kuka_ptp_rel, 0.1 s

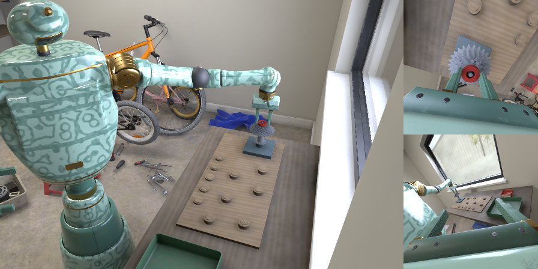R joints 23 48 -13 114 -73 73 -69, 402 -153 351, 7 99 -7, 98 -9 -19, 110. L joints -17 69 49 45 97 -118 124, 156 796 165, 0 -2 -100, -60 -80 2, 40. Torso joints 436. Base. Camera 1153 26 919, -75 35 -56, 43 90 0

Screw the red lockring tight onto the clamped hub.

L: PTP_REL {A1 -0.03, A2 -0.49, A3 0.62, A4 0.89, A5 -0.77, A6 -0.32, A7 -12.24}
L: GRIP(28.0)
